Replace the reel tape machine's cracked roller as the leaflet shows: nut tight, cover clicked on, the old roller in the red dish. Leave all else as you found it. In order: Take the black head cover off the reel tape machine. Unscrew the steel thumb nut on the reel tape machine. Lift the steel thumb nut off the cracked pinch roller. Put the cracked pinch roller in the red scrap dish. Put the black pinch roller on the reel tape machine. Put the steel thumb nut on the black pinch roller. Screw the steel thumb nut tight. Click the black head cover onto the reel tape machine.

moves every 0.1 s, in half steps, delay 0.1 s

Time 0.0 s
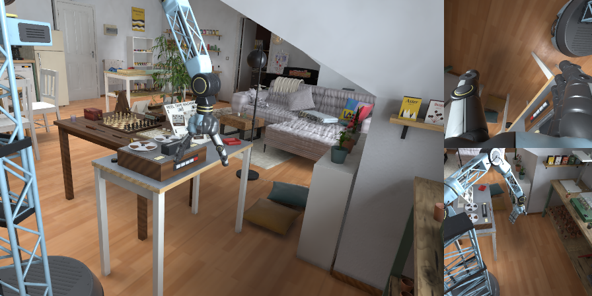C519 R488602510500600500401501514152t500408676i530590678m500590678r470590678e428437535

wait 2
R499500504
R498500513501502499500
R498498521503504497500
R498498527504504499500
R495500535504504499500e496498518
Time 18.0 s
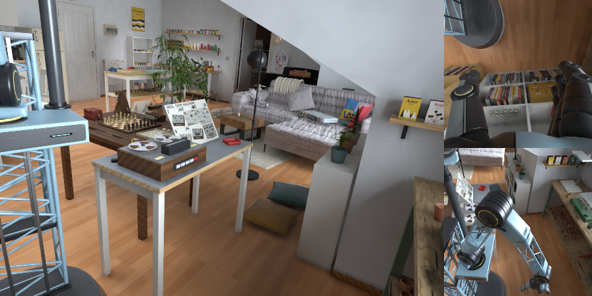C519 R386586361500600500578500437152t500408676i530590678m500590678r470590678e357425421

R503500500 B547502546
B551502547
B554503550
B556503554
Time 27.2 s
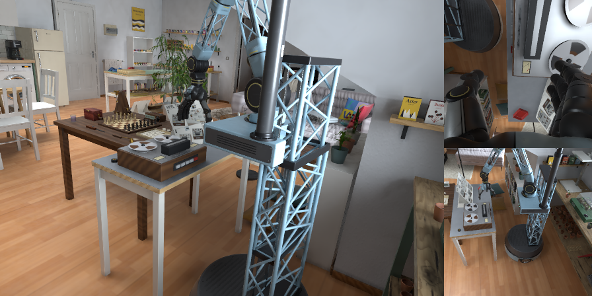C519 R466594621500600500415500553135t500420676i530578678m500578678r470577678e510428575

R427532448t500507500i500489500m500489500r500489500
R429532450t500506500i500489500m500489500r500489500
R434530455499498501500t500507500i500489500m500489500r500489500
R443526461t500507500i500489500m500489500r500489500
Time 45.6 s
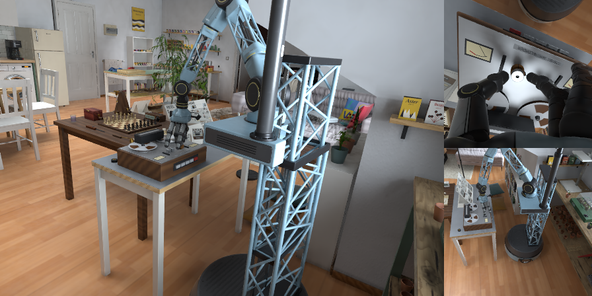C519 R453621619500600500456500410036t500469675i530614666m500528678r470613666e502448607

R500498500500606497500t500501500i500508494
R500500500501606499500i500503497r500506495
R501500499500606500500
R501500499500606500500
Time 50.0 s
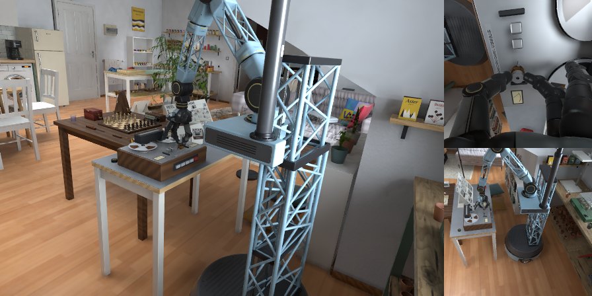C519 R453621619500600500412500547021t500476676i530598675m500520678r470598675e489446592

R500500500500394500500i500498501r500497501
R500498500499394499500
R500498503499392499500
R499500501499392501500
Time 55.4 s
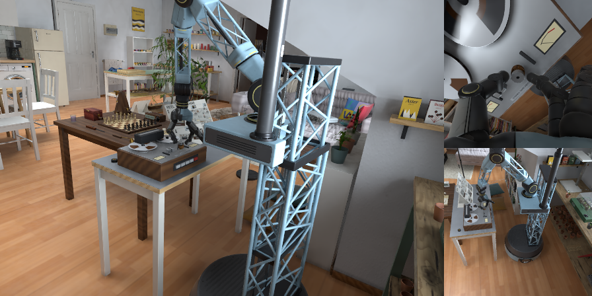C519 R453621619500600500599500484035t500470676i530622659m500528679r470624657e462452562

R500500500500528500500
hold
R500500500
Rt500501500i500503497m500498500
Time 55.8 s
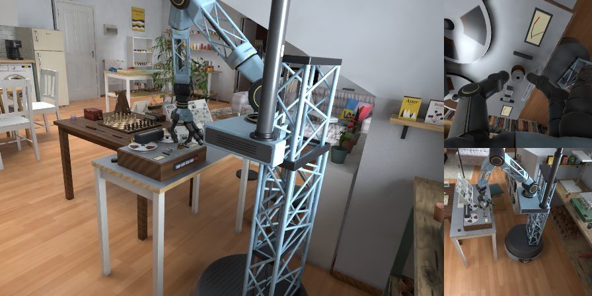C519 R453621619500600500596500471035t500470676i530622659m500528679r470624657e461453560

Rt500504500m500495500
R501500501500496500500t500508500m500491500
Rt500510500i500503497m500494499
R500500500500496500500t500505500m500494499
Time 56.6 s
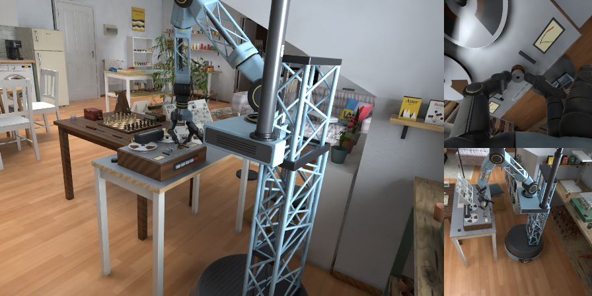C519 R453621619500600500598500520021t500476676i530619662m500520678r470622659e466450566

R499498501500392500500t500514495i500493505r500492506
R500498500499392501500t500514495i500494504m500479492r500492506
R500498500499394501500i500495503r500492506
R501498501499394501500i500493505r500492505
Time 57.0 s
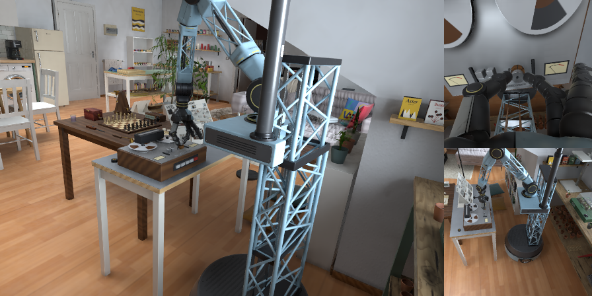C519 R453621619500600500551500586020t500476676i530610668m500520678r470612667e474447575

R500498500500392500500i500492505r500492505
R501498501500392500500r500492505
R500498500499394501500i500499501r500492505
R500498500497394500500i500499500r500492504
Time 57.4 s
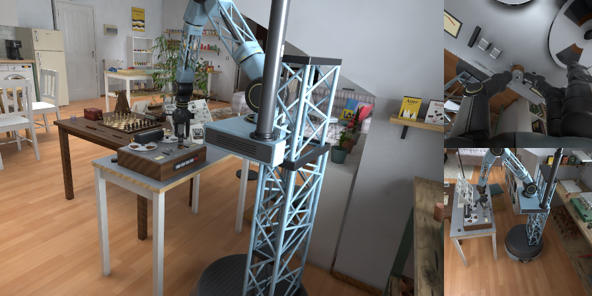C519 R453621619500600500471500596020t500476676i530603673m500520678r470603673e481446584

R501498501500394500500r500496502
R501498501500394500500i500500499r500497501
R501498501500394500500i500497501r500497501
R501500501497392500500i500495502
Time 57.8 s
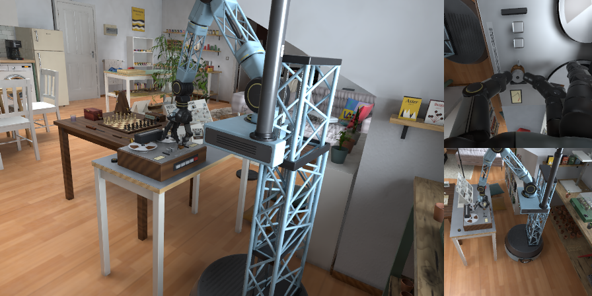C519 R453621619500600501410500544020t500476676i530603673m500520678r470597675e488445591

R501498501497392500500i500493503r500497501
R501498501500394500500
R503500500500394500500i500496502
R501498501500394500500
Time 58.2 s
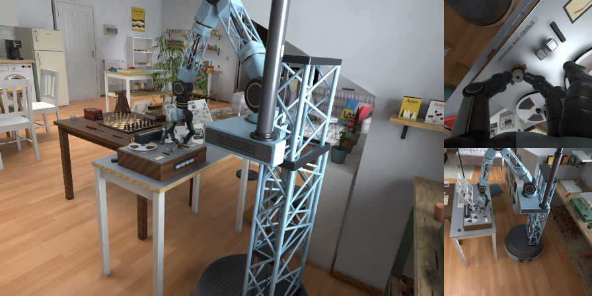C519 R453621619500600500404500473020t500477676i530596675m500520678r470594676e493446597

R501498501499394501500
R501500501499394501500
R501500501500392500500
R501498501500392500500
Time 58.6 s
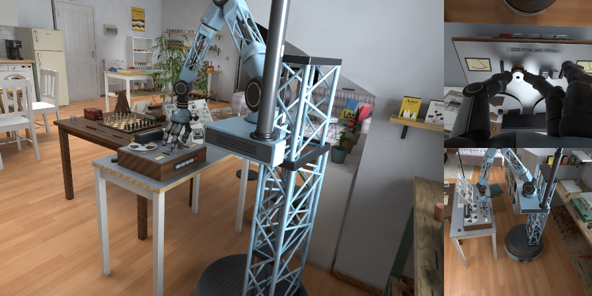C519 R453621619500600500464500407020t500477676i530595676m500521678r470594676e504449608

R501498501500396500500
R501500501500400500500
R500498500500422500500
R500498500500462500500
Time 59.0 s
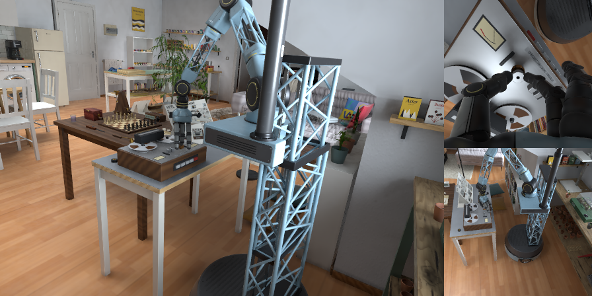C519 R453621619500600500535500406020t500477676i530594676m500521678r470594676e511452616

hold
hold
Rt500511496m500483494
R500498500500504500500t500504499m500493498
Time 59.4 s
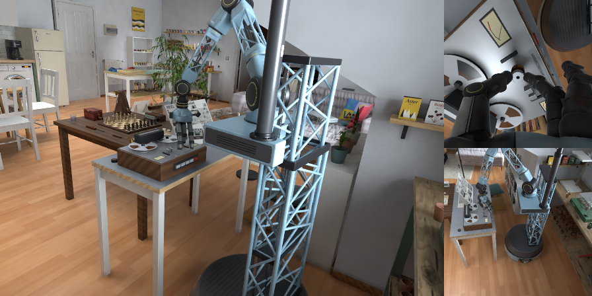C519 R453621619500600500539500408020t500477676i530594676m500521678r470594676e512453617

Rt500499500m500501500
R500500500500510500500
R500500500500544500500t500499500
R500500500500580500500t500499500m500500499
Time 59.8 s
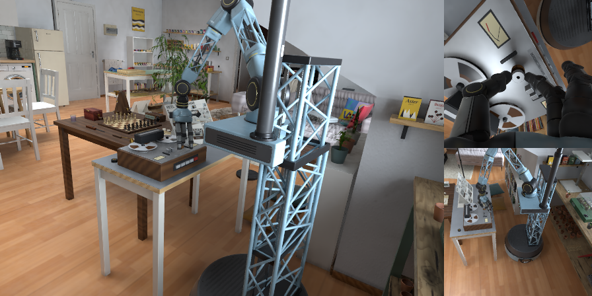C519 R453621619500600500524500403024t500476676i530594676m500523679r470594676e510452615

R500500500500600500500t500497500m500502500
R500500500500606500500t500493499i500509496m500506499r500509496
R500500500501606499500t500494500i500518490r500517491
R501500499501608499500t500497500i500523486m500503500r500517491
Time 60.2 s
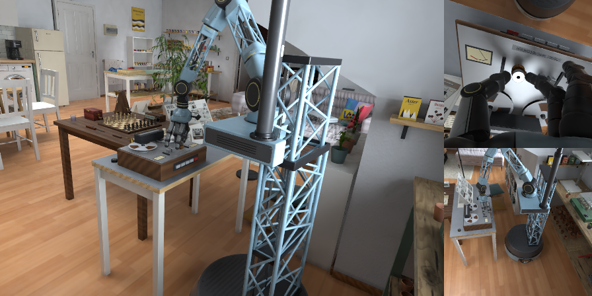C519 R453621619500600500448500415033t500471676i530602673m500527678r470602673e502448606

R500498500500608500500i500519487r500516490
R500498500500606500500i500513490r500515489
R501500499499606499500i500508494m500499500r500512491
R500500500499606499500i500505496
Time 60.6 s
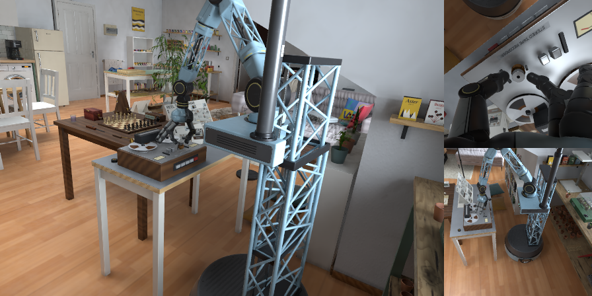C519 R453621619500600500402500481035t500470676i530622660m500528678r470621660e494446598

R500500500501606499500r500503497
R500500500501606499500i500501499r500502498
R499500499500606500500r500503497
R500500500500606500500r500504496
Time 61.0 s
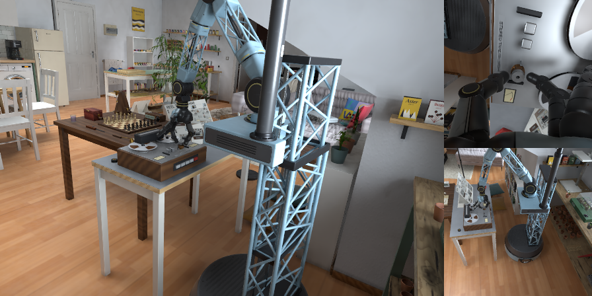C519 R453621619500600500419500559035t500470676i530623658m500528678r470621660e487445590

R503500500500606500500i500502498
R500500500501608499500
R500500500501608499500r500505496
R499500499500606500500
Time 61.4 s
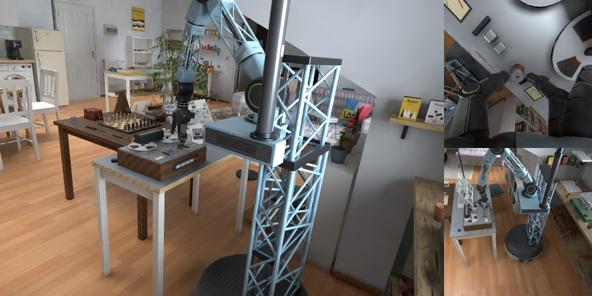C519 R453621619500600500490500599035t500470676i530622659m500528678r470622659e480446582

R500498500500606500500r500503497
R500498500500606500500
R499500499501606499500
R501502499501606499500e465510461
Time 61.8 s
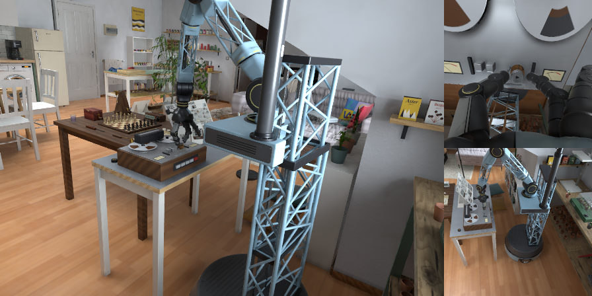C519 R453621619500600500566500575034t500470676i530622659m500528678r470625657e473447574

R500500500500606500500
R500500500500606500500
R500500500501604499500
R499500499501600499500
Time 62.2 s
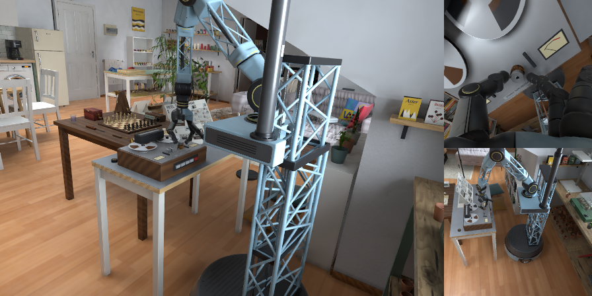C519 R453621619500600500600500503034t500470676i530622659m500528678r470625657e465450565

R500500500500570500500
R501500501500528500500
hold
hold
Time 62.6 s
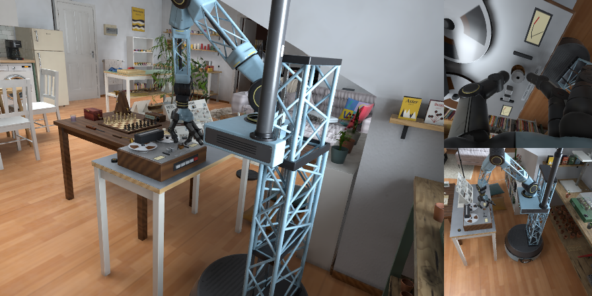C519 R453621619500600500596500471034t500470676i530622659m500528678r470625657e462452561

R500500500t500501500i500502498m500498500
R500500500500496500500t500504500m500495500
Rt500508500m500492500
R500500500500490500500t500510500m500494500
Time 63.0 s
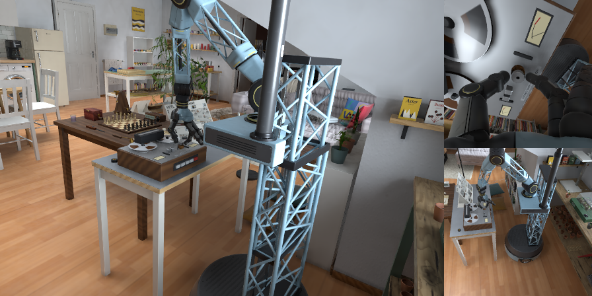C519 R453621619500600500596500473028t500473676i530622660m500524678r470625657e462452561

R501500501500454500500t500505500m500494500
R501500501500416500500t500502499m500495498r500499501
R501500501500398500500t500506497i500501499m500487495r500495504
R500500500500394500500t500512495i500497503m500481492r500493506
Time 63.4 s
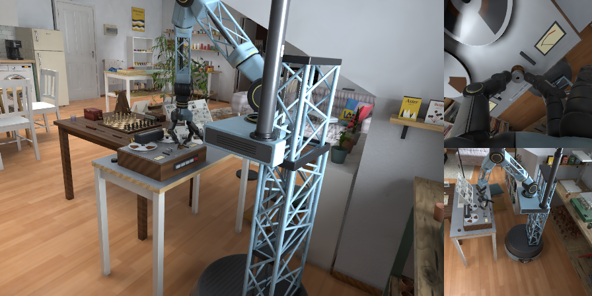C519 R453621619500600500596500527022t500475676i530621660m500521678r470624658e467449568

R501500499500392500500t500514495i500493506m500480492r500493506
R501498499499392501500t500514495i500491507m500480492r500492506
R501498499499394501500i500492506r500492506
R503498500500394500500i500494505r500492506
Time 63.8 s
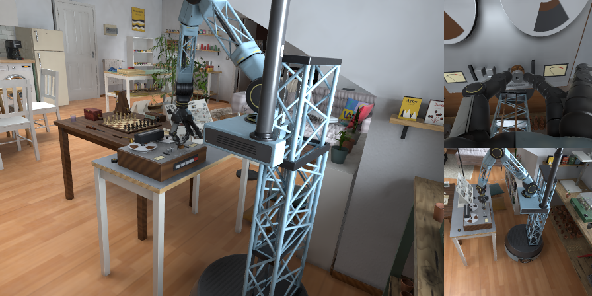C519 R453621619500600500546500589020t500476676i530613667m500520678r470615665e475447577

R503498500500392500500i500496503r500492505
R503498500499392499500i500497502r500492505
R503498500499394499500r500492505
R503498500499394501500r500492505
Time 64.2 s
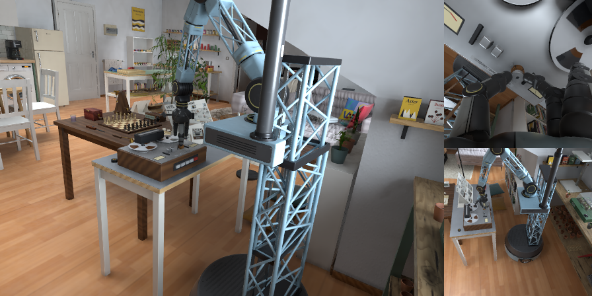C519 R453621619500600501475500597020t500476676i530608670m500520678r470606670e480446582

R504498501499394501500i500499500r500492504
R504498501500394500500
R501498501499392499500i500497502
R503498503499392499500i500494503r500496501
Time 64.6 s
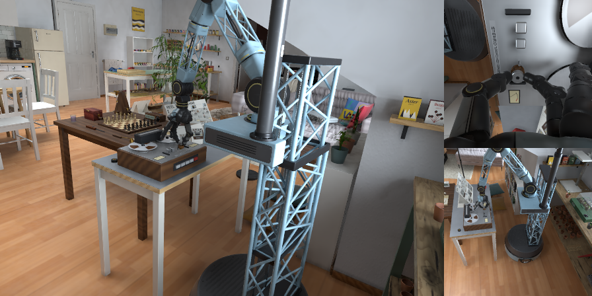C519 R453621619500600500407500538020t500476676i530607671m500520678r470597675e489445592

R503498503499394501500
R503498503499394501500i500497501r500498501
R503498503500392500500i500496502
R501498501500392500500i500495502
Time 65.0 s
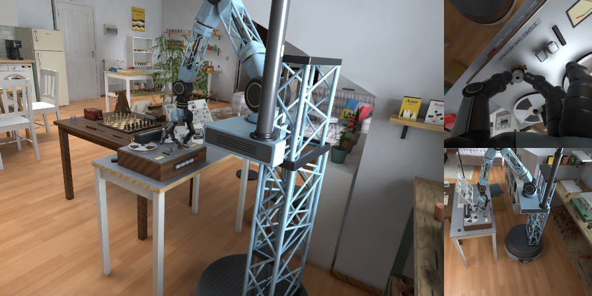C519 R453621619500600500406500467020t500477676i530601673m500520678r470595676e495446598

R500498503500394500500
R500498503500394500500
R500498503500394500500i500498501
R500498503499394501500
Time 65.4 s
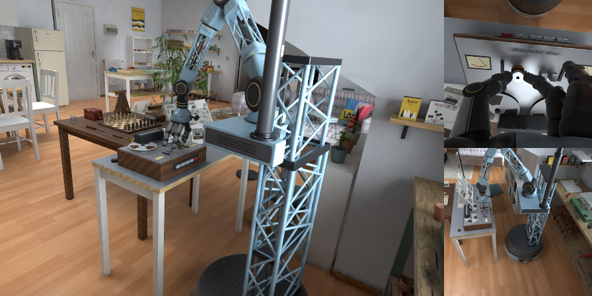C519 R453621619500600500469500405020t500477676i530596676m500520678r470595676e504449609

R500498503499396501500
R499498501501402501500
R499498501501432501500
R500498500500472500500
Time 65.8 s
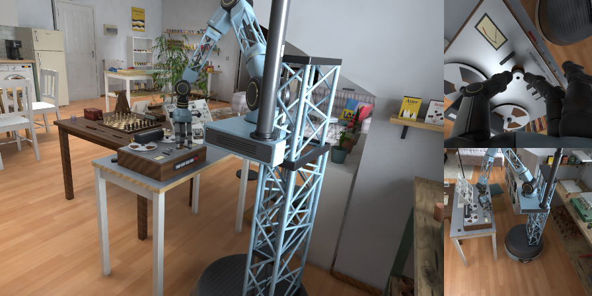C519 R453621619500600500537500407020t500477676i530595676m500521678r470595676e512452617

hold
hold
Rt500508497m500486495
R500498500500504500500t500502499m500497499
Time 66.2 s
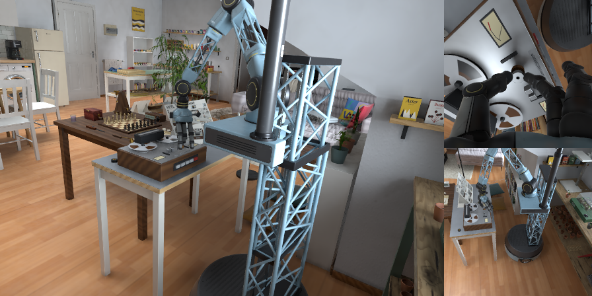C519 R454621619500600500539500408020t500477676i530595676m500521678r470595676e512453617

Rt500499500m500501500
R500498500500510500500
R500500500500544500500t500499500
R500500500500580500500t500499500m500501500
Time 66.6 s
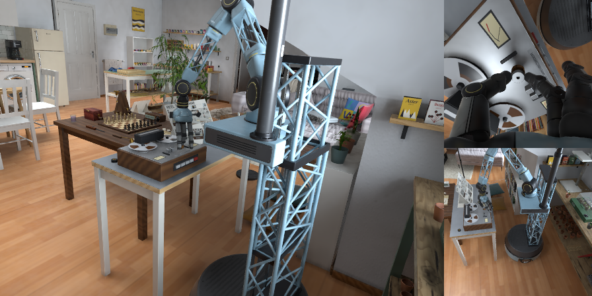C519 R454621619500600500524500403024t500476676i530595676m500523679r470595676e511452615

R499500499500600500500t500496500m500503500
R500500500500606500500t500494500i500512494m500506499r500512494
R500500500500606500500i500517491m500504499r500517491
R500500500500608497500t500497500i500521487r500520488
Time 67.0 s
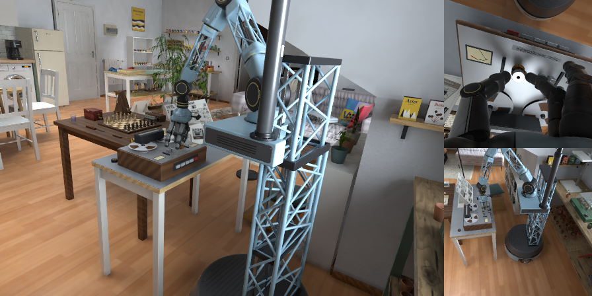C519 R453621619499600500448500415033t500471676i530604672m500527678r470604672e503448607

R500498500500608497500i500515489r500516489
R500498500500606500500i500513490r500514490
R501500499500606500500i500509493r500510492
R501500499501606499500i500506495
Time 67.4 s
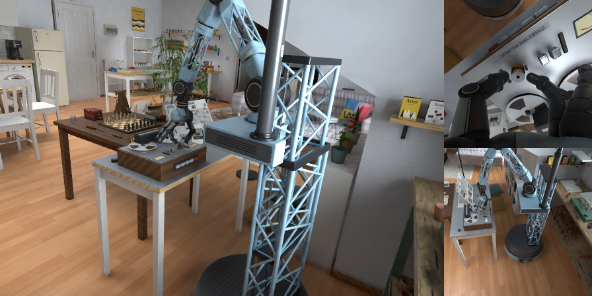C519 R453621619500600500402500481035t500470676i530622659m500528678r470622659e495446598

R500500500501606499500
R500500500500606500500i500501499
R501500501500608500500
R500500500499608499500
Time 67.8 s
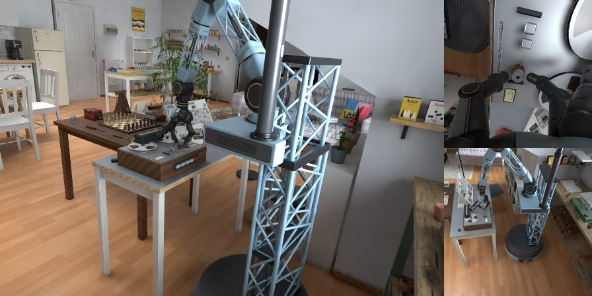C519 R453621619500600500420500560035t500470676i530625657m500528678r470624657e487445590

R499500499500606500500
R500500500501606499500
R500498500501606499500
R499500499500606500500
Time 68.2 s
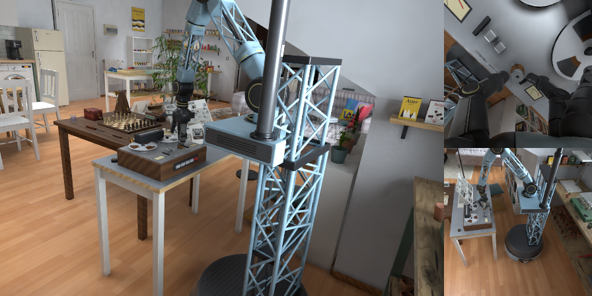C519 R453621619500600500490500599035t500470676i530625657m500528678r470624657e480445582

R500500500500606500500
R501500501501606499500
R500500500501606499500
R499500499500606500500
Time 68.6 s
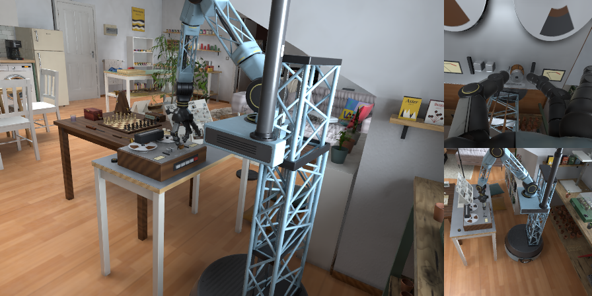C519 R453621619500600500566500575035t500470676i530625657m500528678r470624657e473447574

R500500500500606500500
R500500500501606499500
R500500500501604499500
R500500500501600499500
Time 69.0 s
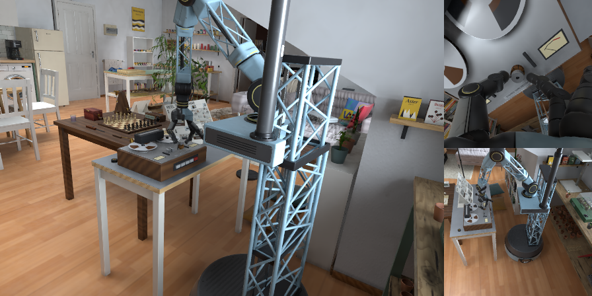C519 R453621619500600500600500503035t500470676i530625657m500528678r470624657e465450565

R501500501500570500500
R500500500500528500500
hold
hold
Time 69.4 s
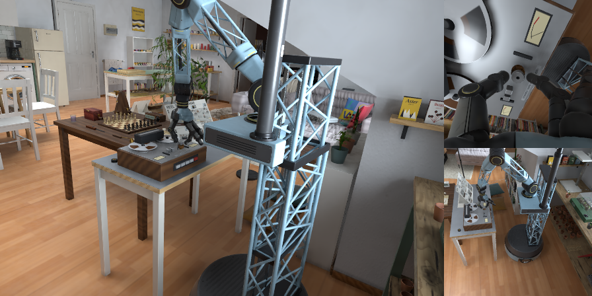C519 R453621619500600500596500471035t500470676i530625657m500528678r470624657e462452561

Rt500501500
R500500500500496500500t500504500m500497500
Rt500508500m500493500
R500500500500490500500t500510500m500490500
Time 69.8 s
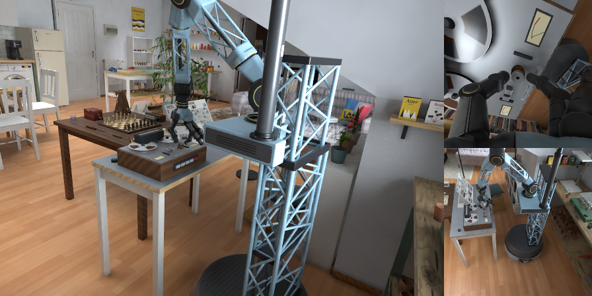C519 R453621619500600500596500473030t500473676i530625657m500526678r470624657e462452561

R500500500500454500500t500502500m500498500
R501500499500416500500t500505498i500496503m500493497r500497503
R501500501500398500500t500509496i500493506m500485494r500493506
R500498500500394500500t500513495i500493506m500482493
